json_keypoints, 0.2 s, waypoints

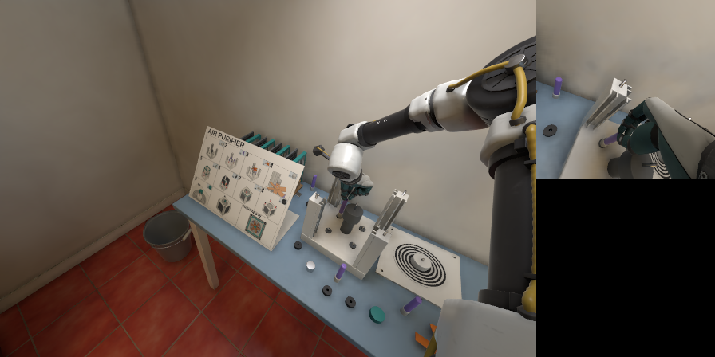R 464 -499 145, 2 -5 -100, 21 -98 5, 0, tips 16 39 124, 21 52 124, 5 53 124, -10 40 66, -21 39 60. Base. Head -24 34. Camera 122 -41 618, 70 -33 -63, -40 -91 4
{"arm": {"points": [461.5, -493.2, 264.4, 461.4, -489.0, 144.0, 465.7, -508.5, 145.0], "thumb": [16.0, 38.6, 124.5], "index": [20.6, 52.4, 124.3], "middle": [4.6, 52.8, 123.5], "ring": [-9.6, 40.0, 66.4], "little": [-21.2, 38.9, 59.6]}, "base": [0.0, 0.0, 0.000], "head": [-0.416, 0.594]}

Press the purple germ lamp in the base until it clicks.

{"arm": {"points": [462.1, -493.6, 262.5, 462.1, -489.3, 142.1, 466.4, -508.9, 143.1], "thumb": [16.0, 39.1, 124.3], "index": [20.6, 52.1, 124.2], "middle": [4.6, 52.7, 123.5], "ring": [-9.7, 40.2, 66.4], "little": [-20.8, 38.4, 58.0]}, "base": [-0.3, 0.4, 0.000]}
